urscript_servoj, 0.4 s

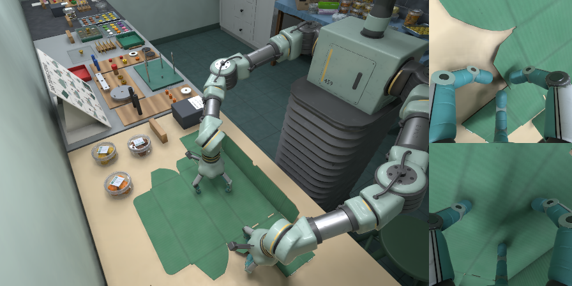R joints 81 14 -96 64 -123 94 26, 592 -85 16, 0 0 -100, -100 7 0, 102, tips 0 -57 146, 53 29 145, -50 32 146. L joints 83 25 -103 48 -86 81 -101, 634 187 22, -3 -34 -94, -6 -94 35, 29, tips 0 23 133, 20 -10 132, -20 -10 132. Torso joints 324. Base. Camera 898 381 805, -39 -58 -72, -81 58 -2
servoj([1.4105, 0.2528, -1.6680, 1.1208, -2.1427, 1.6478, 0.4527]) # right
rq_move(73) # right
set_thumb([0.000, -0.057, 0.146]) # right
set_index([0.053, 0.029, 0.145]) # right
set_middle([-0.050, 0.032, 0.146]) # right
servoj([1.4466, 0.4318, -1.7990, 0.8295, -1.5082, 1.4140, -1.7602]) # left
rq_move(203) # left
set_thumb([0.000, 0.023, 0.133]) # left
set_index([0.020, -0.010, 0.132]) # left
set_middle([-0.020, -0.010, 0.132]) # left
set_torso([0.324])
set_base([0.000, 0.000, 0.0000])

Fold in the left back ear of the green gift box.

servoj([1.3806, 0.2508, -1.6744, 1.0985, -2.1426, 1.6281, 0.4438]) # right
rq_move(76) # right
set_thumb([0.000, -0.057, 0.147]) # right
set_index([0.048, 0.028, 0.147]) # right
set_middle([-0.051, 0.029, 0.147]) # right
servoj([1.3864, 0.4187, -1.7255, 0.7608, -1.4241, 1.4112, -1.8527]) # left
rq_move(202) # left
set_thumb([0.000, 0.022, 0.132]) # left
set_index([0.020, -0.011, 0.132]) # left
set_middle([-0.020, -0.011, 0.132]) # left
set_base([0.000, 0.000, 0.0007])
